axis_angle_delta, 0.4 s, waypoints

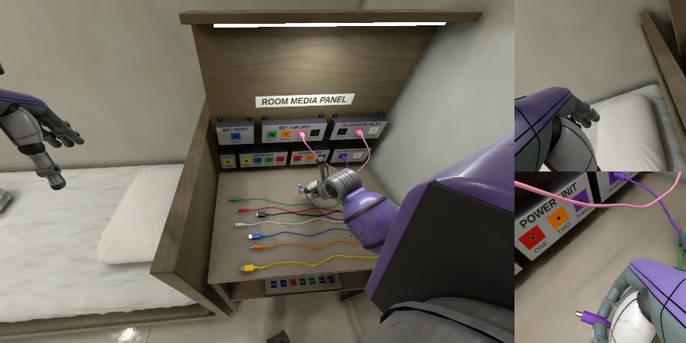R 415 -374 849, 52 45 -73, 13 -88 -45, 0, tips 18 35 106, 19 55 108, 6 45 62, -11 44 56. L 468 152 1187, 0 0 -100, -100 0 0, 96, tips 15 12 123, 21 -106 124, 4 -106 125, -13 -107 122. Base. Head -27 46. Camera 130 -36 1377, 62 -31 -72, -45 -89 0

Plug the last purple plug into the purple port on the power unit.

right position: -3.2 -4.1 1.4; rotation: 0.63 0.18 -0.76 17.4; gripper: 0.0; thumb: 0.1 1.1 -0.6; index: 0.2 -1.1 -0.7; middle: 0.0 0.0 0.1; ring: 0.0 0.0 0.0
left position: 0.0 0.0 0.0
base: 0.0 0.0 0.0
